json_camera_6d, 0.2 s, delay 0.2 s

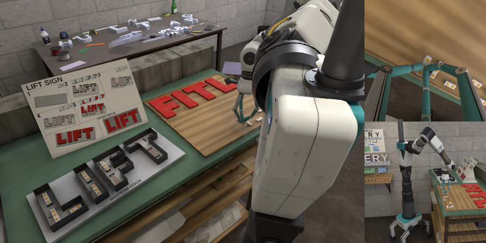R 262 -10 1063, 3 80 60, 81 -37 45, 4, tips 0 -11 199, 6 6 198, -4 5 198. Base. Camera 1549, -3 -80 -60
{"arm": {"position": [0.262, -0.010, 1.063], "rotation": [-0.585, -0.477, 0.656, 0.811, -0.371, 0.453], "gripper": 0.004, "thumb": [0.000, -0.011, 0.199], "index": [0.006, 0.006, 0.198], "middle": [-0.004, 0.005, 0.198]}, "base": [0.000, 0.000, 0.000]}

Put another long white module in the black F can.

{"arm": {"position": [0.248, -0.022, 1.044], "rotation": [-0.585, -0.477, 0.656, 0.811, -0.371, 0.453], "gripper": 0.000, "thumb": [0.000, -0.002, 0.197], "index": [0.000, 0.000, 0.196], "middle": [0.001, 0.000, 0.195]}, "base": [0.000, 0.000, 0.000]}
